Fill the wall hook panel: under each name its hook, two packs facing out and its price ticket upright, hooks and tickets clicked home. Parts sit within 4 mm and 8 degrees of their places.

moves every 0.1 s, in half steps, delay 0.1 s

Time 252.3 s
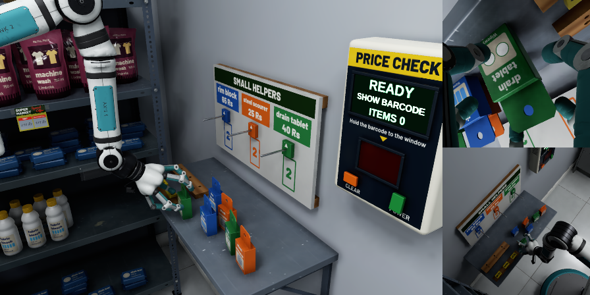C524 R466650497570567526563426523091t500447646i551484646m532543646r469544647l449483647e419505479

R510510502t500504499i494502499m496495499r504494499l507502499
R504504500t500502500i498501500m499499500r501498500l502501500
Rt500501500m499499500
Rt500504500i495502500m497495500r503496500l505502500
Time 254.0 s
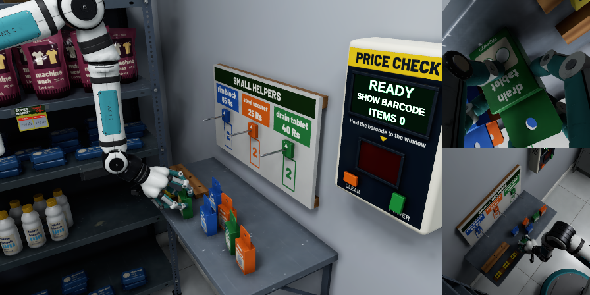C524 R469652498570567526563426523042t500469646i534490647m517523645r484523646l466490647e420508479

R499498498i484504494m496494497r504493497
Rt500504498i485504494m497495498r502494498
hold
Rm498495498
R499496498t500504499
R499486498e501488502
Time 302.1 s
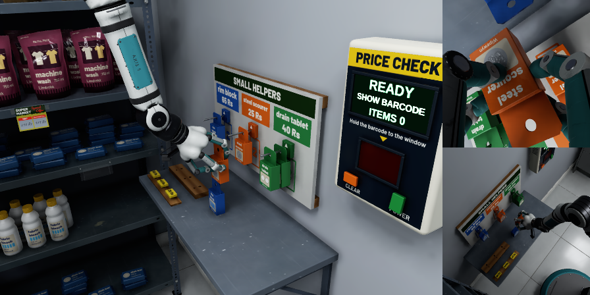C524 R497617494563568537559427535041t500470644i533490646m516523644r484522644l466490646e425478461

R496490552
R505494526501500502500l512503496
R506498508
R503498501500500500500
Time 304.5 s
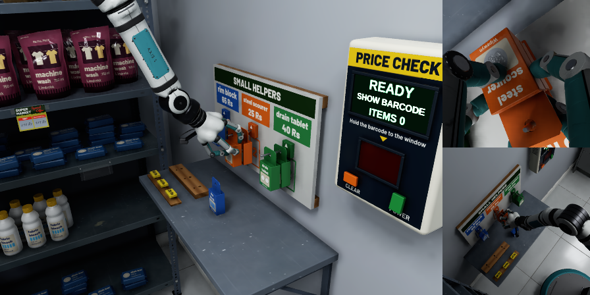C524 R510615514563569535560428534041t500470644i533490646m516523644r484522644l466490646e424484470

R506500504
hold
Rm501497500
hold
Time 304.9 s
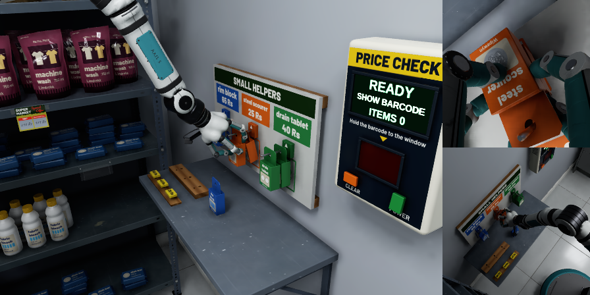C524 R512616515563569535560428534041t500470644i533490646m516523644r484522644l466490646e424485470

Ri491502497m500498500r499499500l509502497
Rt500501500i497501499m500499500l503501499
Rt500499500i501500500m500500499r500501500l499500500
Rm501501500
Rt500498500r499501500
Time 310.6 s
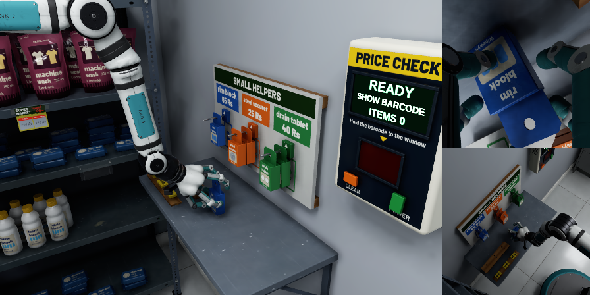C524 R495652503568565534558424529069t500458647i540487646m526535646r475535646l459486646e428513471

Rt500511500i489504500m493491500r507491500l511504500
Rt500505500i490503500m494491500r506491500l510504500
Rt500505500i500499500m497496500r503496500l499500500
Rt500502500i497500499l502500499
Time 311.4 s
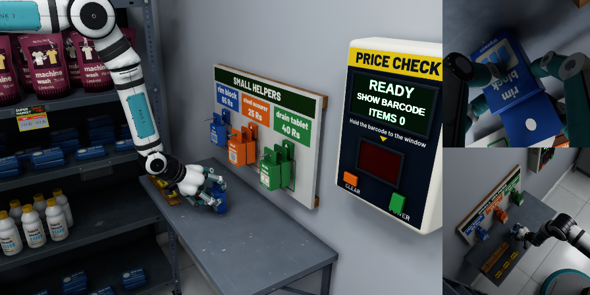C524 R495652503568565534558424529040t500472645i533490647m516523644r484522644l466490646e428513471

Rr503495498l515504495
Rm497494498r502495499
hold
Rm498494498
Ri485503494r501495498
R499488498
R497476499
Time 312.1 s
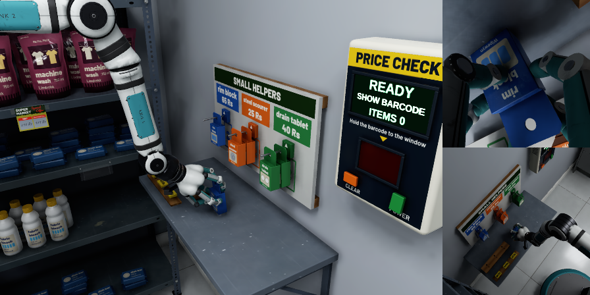C524 R495651503568565534558424529038t500472645i533490647m516522645r485522644l466490647e428512471

R496458506
R491444515500498500500
R480438535499498503500
R469438555499498503500
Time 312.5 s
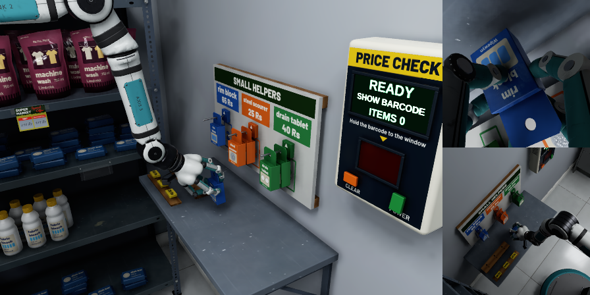C524 R493642505568565535558424530038t500472645i532490647m516522645r485522644l466490647e428505472

R461440570497498503500
R458444573497498503500m499494498r500495499l515503495
R458446575498498505500
R458448575500496504500
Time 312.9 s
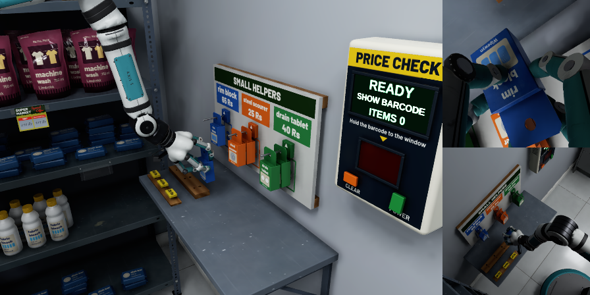C524 R484628523565568534560427532038t500472645i532490647m516522645r485522644l466490647e417489483

R458448575499496503500
R463450575497498503500
R469456570498498505500
R478462560
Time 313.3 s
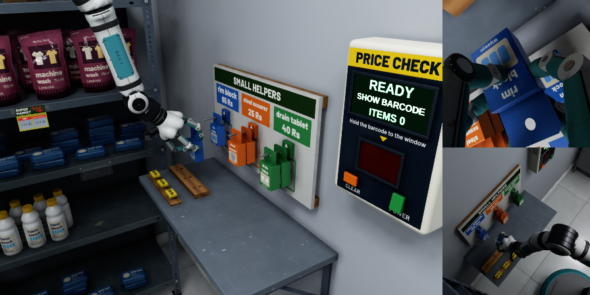C524 R476619538562570534561429534038t500472645i532490647m516522645r485522644l466489647e410482489

R492474541501498502500
R504486524
R506492508m500494498r499495499l515504494
hold
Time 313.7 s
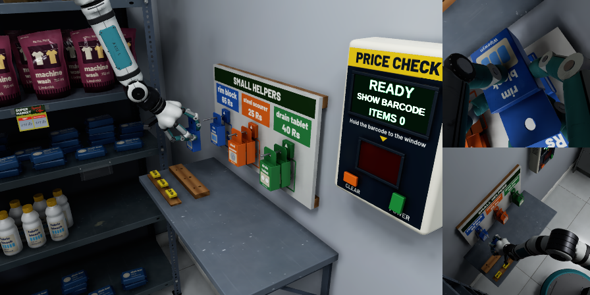C524 R475615547561571535562430535038t500472645i532490647m516522645r485522644l466489647e405478493

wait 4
R500498496
Ri484503493m501494498r498495499
hold
hold
R507498501
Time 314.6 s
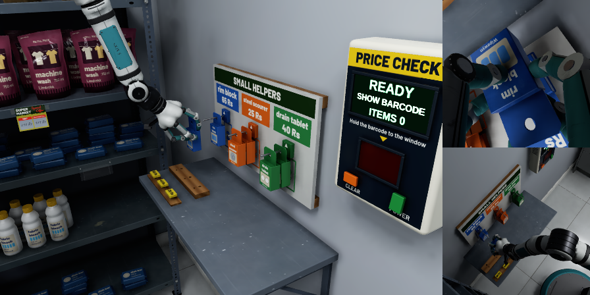C524 R475615547561571535562430535038t500472645i532490647m516522644r484522644l466490647e405478493

R518496505498502501500
R528496510
R532498512500502500500m502495499
R534498513
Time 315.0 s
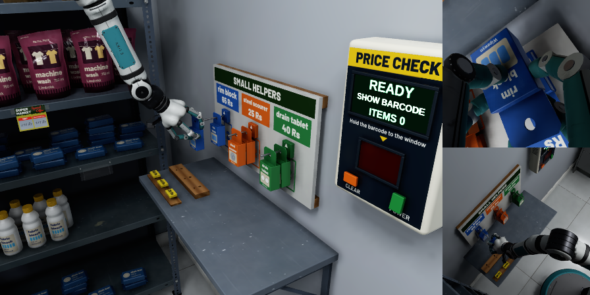C524 R479614548561571534562430535038t500472645i532490647m516522644r484522644l466490647e406480493

R535496515
R538496516
R538498516
R529500511
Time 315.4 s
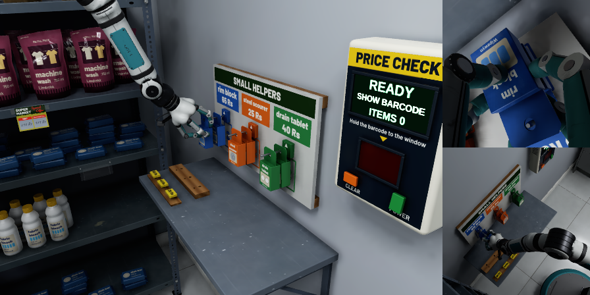C524 R488615553561572534562430535038t500472645i532490647m516522645r484522644l466490647e409485493

R516502506
R507500501l516503493
hold
Rr497496500
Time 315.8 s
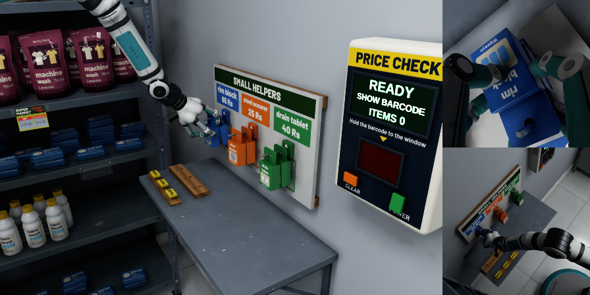C524 R491615555561571534562430535038t500472645i532490647m516522645r484522644l466490647e409487493

hold
Rt500503499i488502496m501496500r498497500l512503496
Rt500501500i496501499m501499500r500499500l504501499
Rt500499500i501500500m500501500r500501500l499500500
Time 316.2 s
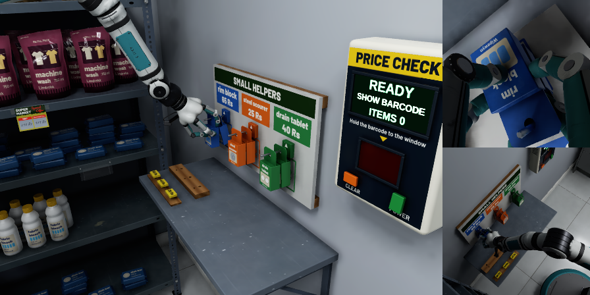C524 R491615555561571534562430535039t500472645i532490647m516522645r484522645l466489646e409487493

Rm501501500
Rt500499500r499501500
Rt500499500i500499500m501501500l500499500
Rt500497500i502499500m503503500r497503500l498499500
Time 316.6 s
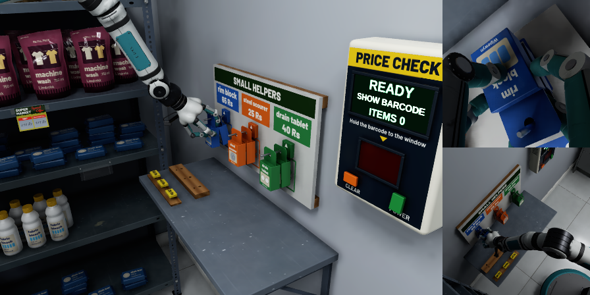C524 R491615555561571534562430535041t500471645i534489647m517523645r484523645l464489647e409487493

Rt500490501i506497500m506508501r493508501l494497500
Rt500486501i509496499m508511501r491511501l490496499
Rt500487501i509497500m508511502r492511502l491497500
Ri505499500l495498500
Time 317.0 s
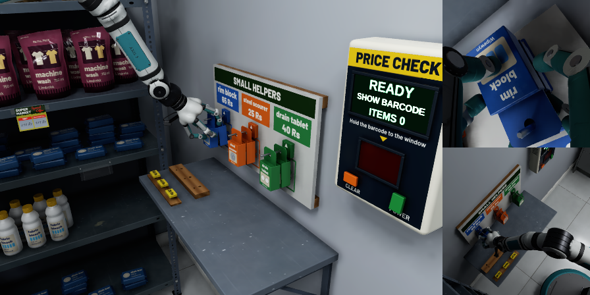C524 R491615555561571534562430535066t500458646i542486647m524533646r476532646l456486646e409487493

Rl499500500
Rr498502500l501500500
R496492495l502501500
R491484493t500498500i501499500m501502500r498502500l501500500
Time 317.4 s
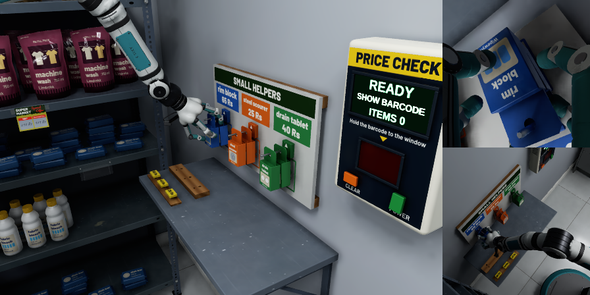C524 R491615555561571534562430535074t500454646i544486647m527536647r474536647l455485647e409487493

R487474490t500495500i505498500m503505500r497505500l496499500
R484464489t500492500i507497500m505507500r495507500l493498500
R473462483500500504500r496506500
R463462481502500510500
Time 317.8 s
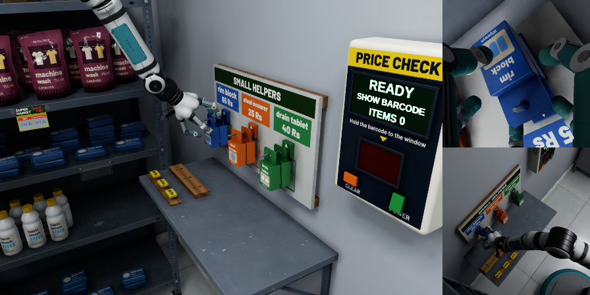C524 R488609553561572534563430535086t500448646i549484647m530541647r470541647l451484647e408482492

R452464486504498520500
R443468494502496530500t500502500i498501500m499498500r501498500l502500500
R442470501501496532500t500506500i494502500m496495500r504495500l506502500
R444472507500496535500t500509500i491503500m494492500r506493500l509503500
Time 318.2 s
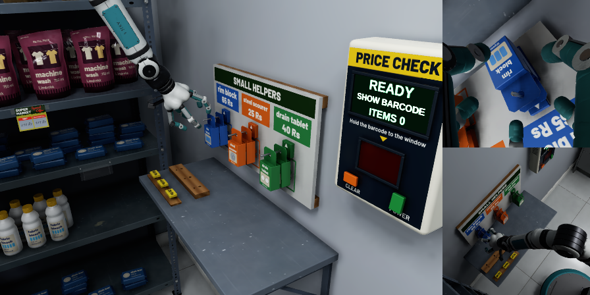C524 R476602552548580536573441535089t500447646i550484647m531543647r469543647l450484647e404470488

R443474510500496535500t500510500i489504500m493491500r507491500l511503500
R444476511500496535500t500505500i495502500m497495500r503496500l505502500
R444478511495494535500t500505500i495502500m497496500r503496500l505502500
R445476513490496533500i496501499m498496499r502497499l504501499
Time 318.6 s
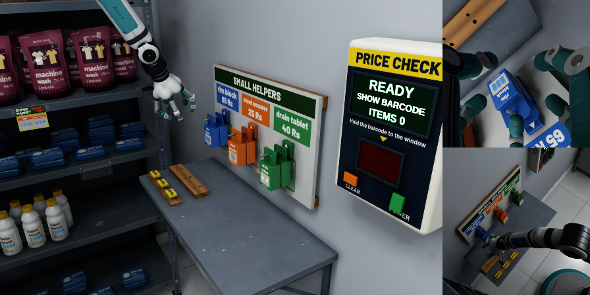C524 R461597555522591536585465538069t500457646i540487647m525534647r475535647l460487647e400462485

R440476513482496530500t500506499i491503498m495492498r505493498l508503498
R439476516478496525500t500501500i499500500m500499500r501499500l501500500
R437476516473496518500
R439478516471498513500m502503501
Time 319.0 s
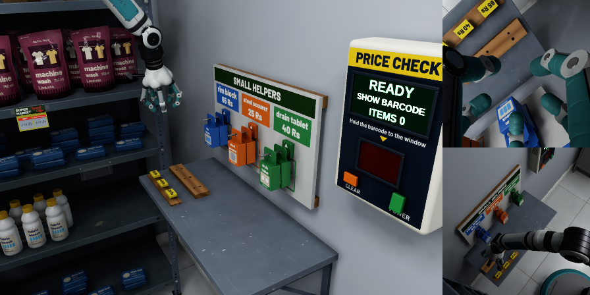C524 R449593558505597523589485543060t500461646i535488646m522530646r478531646l464488646e397461487

R445480513471498508500
R452486510476498504500i501500500
R466492506483498501500
R479496502489498500500
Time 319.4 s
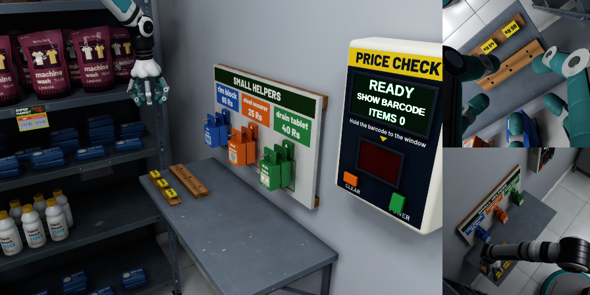C524 R438589561500600504589498547063t500460646i537488647m524532647r477532646l462488646e391462493

hold
hold
hold
R498500496
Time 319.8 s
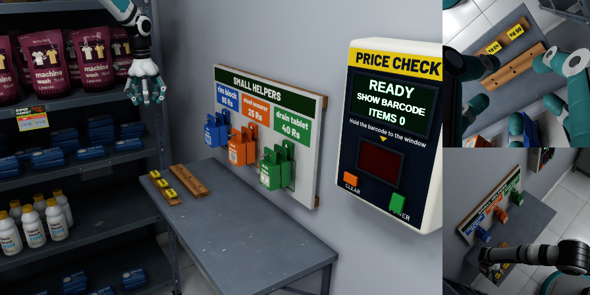C524 R436589561500600500588500547063t500460646i538488647m524532647r477532646l462488646e390463495

R499506498
R499516498e501518502
R499524498e498530501
R498534496e498538501
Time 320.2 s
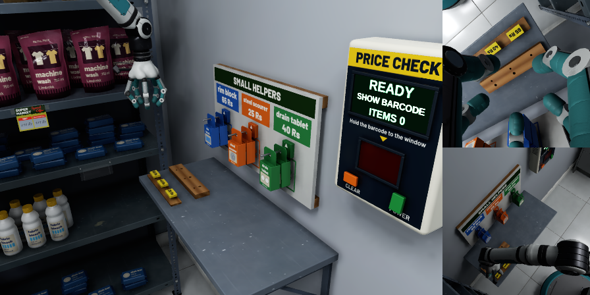C524 R436592561500600500588500547063t500460646i538488647m524532647r477532646l462488646e390465495

R500540496e501542502
R500548496e502548505
R501542497e502546504
R499540498e499542503
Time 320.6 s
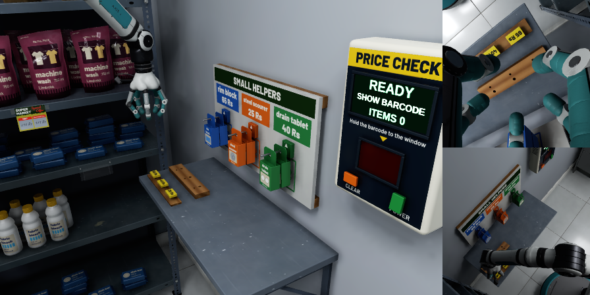C524 R436603561500600500588500547063t500460646i538488647m524532647r477532646l462488646e391476495

R498534496e498540501
R498538496e499542503
R498538496e501542502
R500536496e501540502
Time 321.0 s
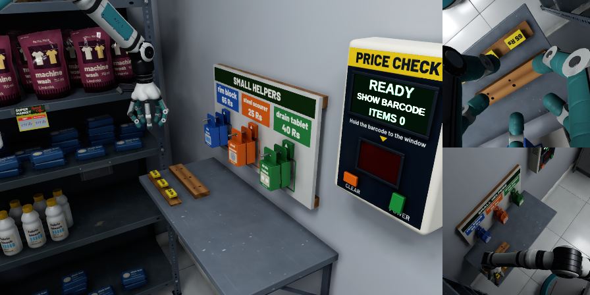C524 R436611561500600500588500547063t500460646i538488647m524532647r477532646l462488646e390483495

R500534496e500538500
R499532498e498540501
R499536498e498542501
R499540498e501544502
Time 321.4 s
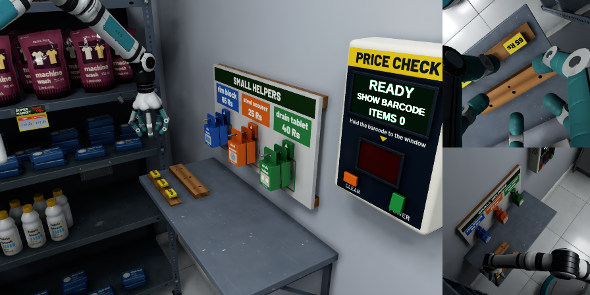C524 R436619561500600500588500547063t500460646i538488647m524532647r477532646l462488646e390491495

R500538496e501542502
R500536496e500540500
R499536498e499542503
R499538498e499542503
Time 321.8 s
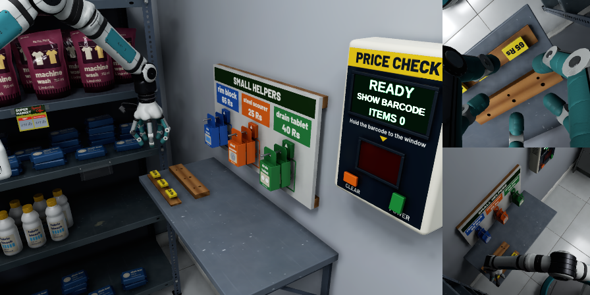C524 R436629561500600500588500547063t500460646i538488647m524532647r477532646l462488646e390500495

R499536498e498540501
R500538496e501542502
R500536496e501540502
R498534496e498538501
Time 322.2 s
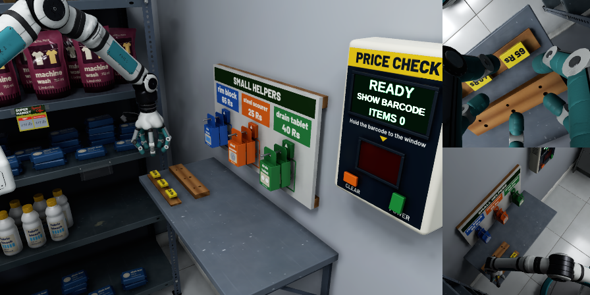C524 R436638561500600500588500547063t500460646i538488647m524532647r477532646l462488646e391511495

R499536498e498540501
R499536498e499542503
R501534497e500540500
R499532498e498538501
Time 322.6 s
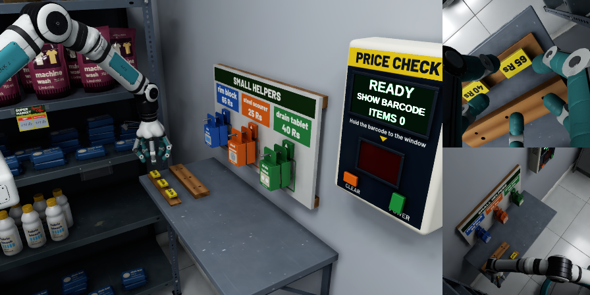C524 R436646561500600500588500547063t500460646i538488647m524532647r477532646l462488646e390518495

R499526498e497534499
R499516498e497526499
R500508496e499514498
hold
